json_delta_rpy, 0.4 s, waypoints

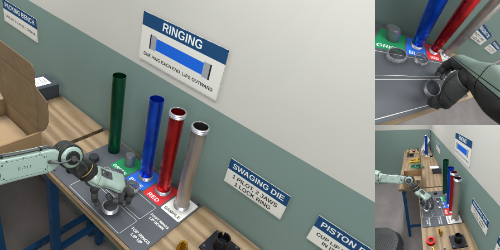R 585 -45 39, 4 -2 -100, 90 -43 4, 67, tips 20 13 149, 31 99 150, 8 99 150, -13 48 80. Camera 150 -728 918, 61 57 -55, 76 -63 18

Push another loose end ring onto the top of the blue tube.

{"arm": {"position": {"x": 0.5, "y": -0.6, "z": -19.1}, "rotation": {"roll": 0.9, "pitch": 2.3, "yaw": 0.0}, "grip": 0.59, "thumb": {"thumb_x": 0.1, "thumb_y": -0.4, "thumb_z": 0.0}, "index": {"index_x": 0.0, "index_y": 0.2, "index_z": 0.0}, "middle": {"middle_x": 0.0, "middle_y": 0.2, "middle_z": 0.0}, "ring": {"ring_x": 0.0, "ring_y": 0.1, "ring_z": -0.8}}}
